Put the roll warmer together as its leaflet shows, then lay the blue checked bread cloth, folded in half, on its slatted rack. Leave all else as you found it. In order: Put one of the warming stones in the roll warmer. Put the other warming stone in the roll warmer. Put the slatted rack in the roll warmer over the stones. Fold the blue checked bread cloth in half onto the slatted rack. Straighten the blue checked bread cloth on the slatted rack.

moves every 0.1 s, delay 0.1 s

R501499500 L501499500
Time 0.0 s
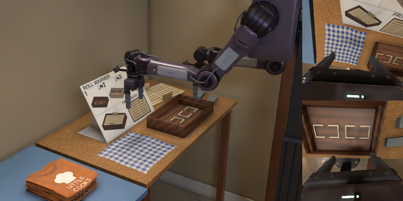C523 R565711747500600500544500590110e654661725 L484695684500600500544500590110e563647644

B503504501
B510513504
B519524507
B527534509
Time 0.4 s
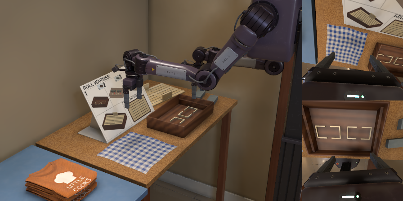C523 R562711745500600499543501590110e651661723 L481694682500600500543501590110e560647642

L495503495 B532542511
B535545513
B534543513
R505499500 B529538511
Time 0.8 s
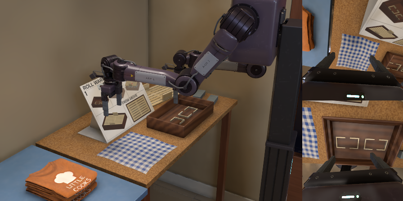C523 R539711733500600500540500592110e628661714 L460696667500600500540500592110e541647629

B522529508
B514518505
hold
hold
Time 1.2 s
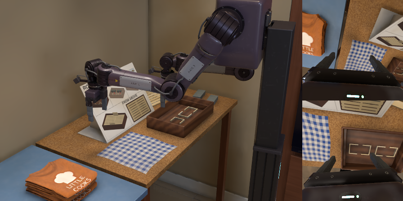C523 R522711722500600500538500593110e613661706 L445695653500600500538500593110e528647619

hold
hold
hold
hold
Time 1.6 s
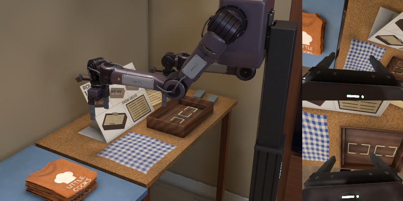C523 R524711723500600500538500593110e613661706 L447695655500600500538500593110e528647619

hold
hold
hold
hold
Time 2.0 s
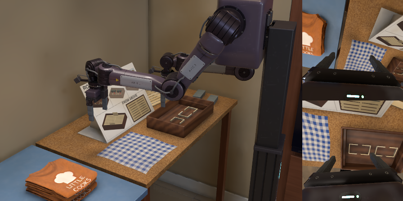C523 R523711722500600500538500593110e613661706 L446695654500600500538500593110e527647619

R508501510501505503495
R515503519502511505488
R521504524503514506500
R523504528504515507481
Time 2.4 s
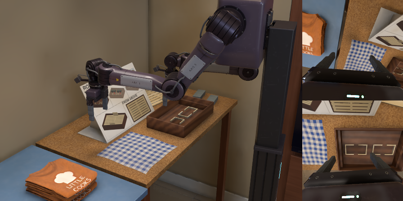C523 R527712728495600502548500588110e617661705 L446695654500600500538500593110e527647619

R524504530505516507500
R524504529506516506491
R524504529506516506500
R524504529506516506493
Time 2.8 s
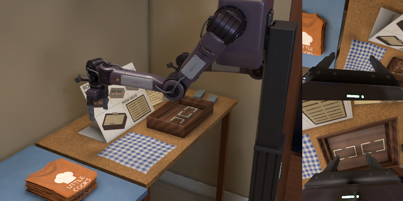C523 R538714741487598512567500574084e629658703 L446695655500600500538500593110e527647619

R524504529506516505500
R525504529506516505494
R526504530506517504500
R527504530505517502496 L501499499
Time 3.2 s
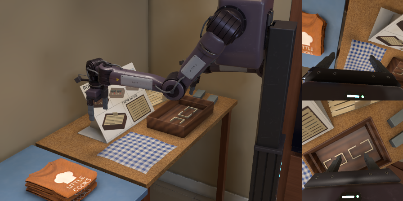C523 R548716755484596524584501555071e637656700 L446695655500600500538500593110e527647619

R527504531503517501500
R528505531501518500500
R528505530499518499500
R528504528497517499500
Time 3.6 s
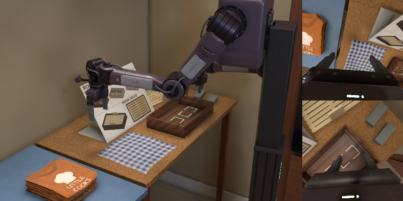C523 R561718769491595531595500530067e637655697 L446695654500600500538500593110e527647619

R528504527494517499500
R527505526493516499500
R526505525493516499500
R526504525492516500500
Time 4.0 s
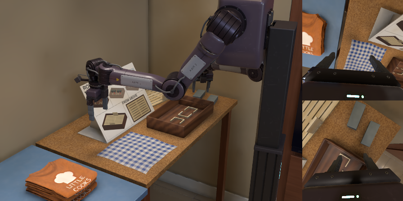C523 R572721781499597523600500505067e627658695 L446695654500600500538500593110e527647619

R526504525492516500500
R525505524492516501500
R525504525493516501500
R524505524493516501500
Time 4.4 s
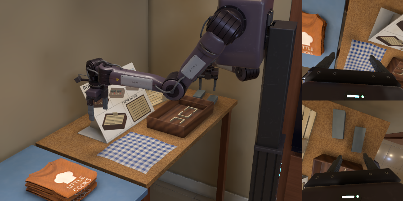C523 R582723791502599512598500483067e615661701 L446695655500600500538500593110e527647619

R523512523493515502500
R519519519494512502500
R511521511497507501500
R504519503
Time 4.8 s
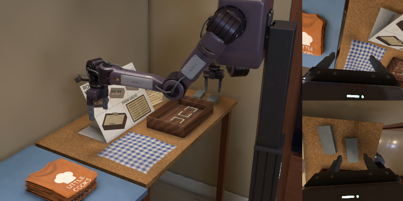C523 R592730802500600500592500460067e607661713 L446695655500600500538500593110e527647619

R501511499
R501503498
R501500499
hold
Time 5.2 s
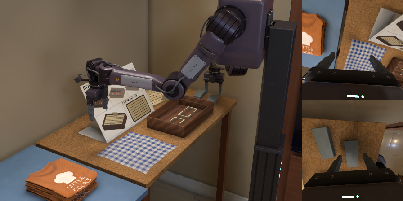C523 R592734802500600500591500460067e605660715 L446695655500600500538500593110e527647619

R500499499
hold
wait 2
R501498498
R501498497
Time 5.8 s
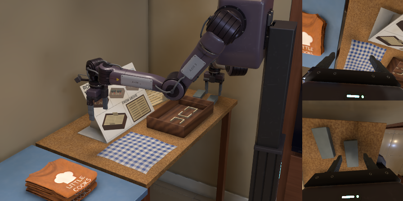C523 R592735802500600500591500460067e605660715 L446695655500600500538500593110e527647619

hold
hold
hold
R498510498
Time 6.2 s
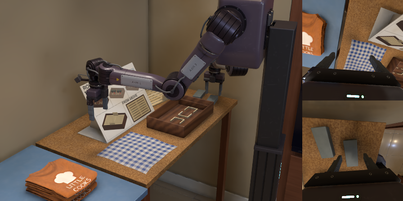C523 R593734802500600500591500460067e605660714 L446695655500600500538500593110e527647619

R495520497
R497522497
R499518498
R500510499
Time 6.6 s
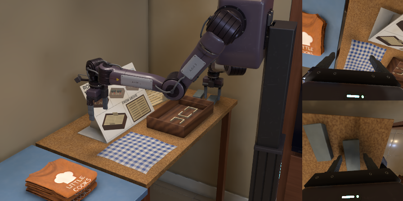C523 R591743801500600500592499460067e604660715 L446695655500600500538500593110e527647619

R501502499
hold
R501499498500500500460
R501499499500500500460
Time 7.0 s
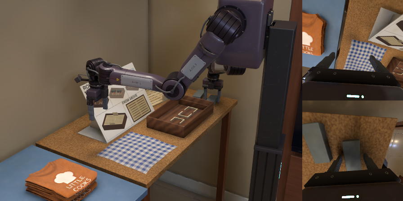C523 R591744801500600500592500460067e603660716 L446695655500600500538500593110e527647619

R501499499500500500460
hold
hold
R500499499500500500460
R500499499500500500490
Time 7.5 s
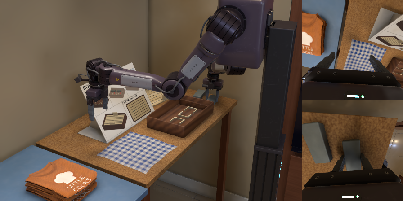C523 R591744801500600500592500460048e603660716 L446695655500600500538500593110e527647619

R500499499500500500490
R500499499500500500490
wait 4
R501488499
R500475499
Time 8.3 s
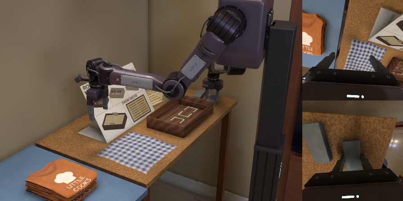C523 R591744801500600500592500460048e603660716 L446695655500600500538500593110e527647619

R500461499
R497454495
R489458486500502500500
R478469476500503500500
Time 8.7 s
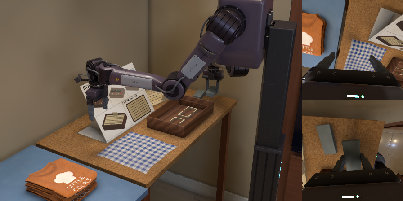C523 R590727800500600500591500459048e606661712 L446695655500600500538500593110e527647619

R470483468500503500500
R467493465500503500500
R466498463500504501500
R467499464500504501500
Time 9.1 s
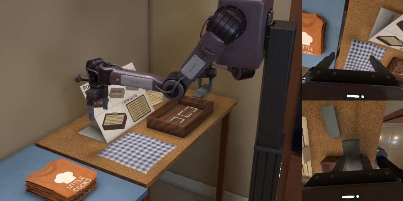C523 R578722788501600500589499455048e611661704 L446695655500600500538500593110e527647619

R466499463500504500500
R466498464500504500500
R468498466500503500500
R472499469500503500500
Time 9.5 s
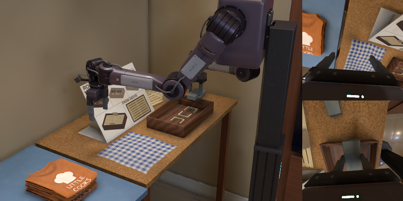C523 R561722770500600500586500449048e615661700 L446695655500600500538500593110e527647619

R482505479
R491509490
R497506496
R500502498500500501500
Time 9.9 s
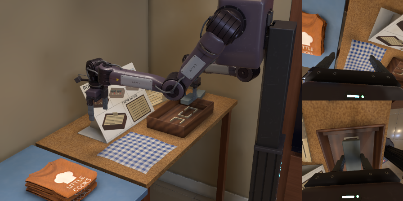C523 R554725762501600500585499447048e615660699 L446695654500600500538500593110e527647619

hold
hold
R500498500
hold
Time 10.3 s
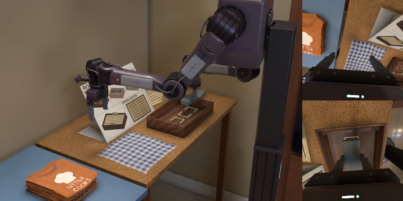C523 R554725762500600500585500447048e615660698 L446695655500600500538500593110e527647619

hold
R501498499
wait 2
R501500499 L501502499
R501507499e500509503 L501508499e497507500
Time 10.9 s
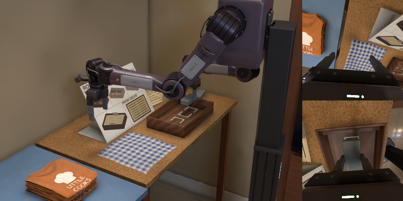C523 R554725762500600500585500447048e615660698 L446695655500600500538500593110e527647619

R500515499e500518503 L501516499e497516500
R501520499e499522502 L501521499e498520500
R501520500e498521502 L501521499e497519500
R501517499e500521503 L501518499e497519500
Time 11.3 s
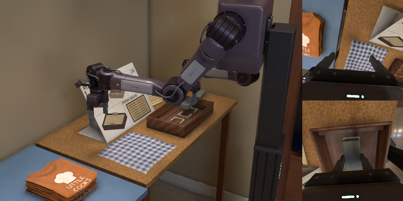C523 R554732762500600500585500447048e614667698 L446702655500600500538500593110e527653619

R501510499e501515504 L501510499e498513501
R501502499
hold
hold
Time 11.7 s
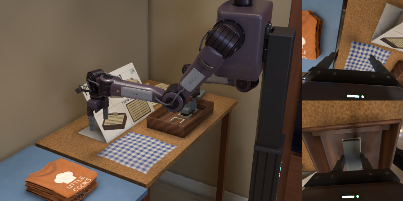C523 R554738762500600500585500447048e615673698 L446707655500600500538500593110e527660619

hold
hold
R500499499
R500501498
R500503497
